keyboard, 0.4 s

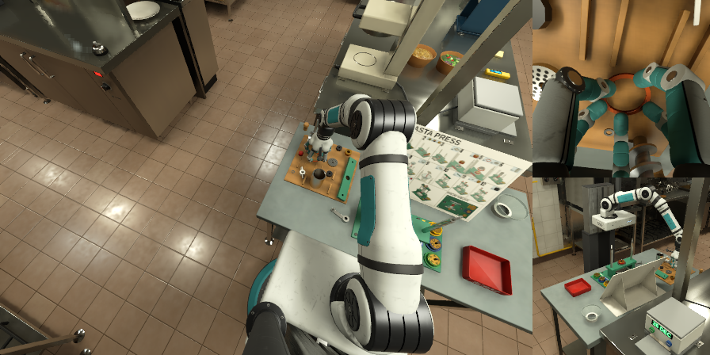R 247 864 590, 0 100 0, -42 0 91, 38, tips 0 -23 143, 33 -10 147, 20 28 147, -14 19 142, -24 -8 148. Base. Camera 889, 0 88 47, 100 0 0

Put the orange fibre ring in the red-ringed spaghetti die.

> r5 x17 ring 0 1 1
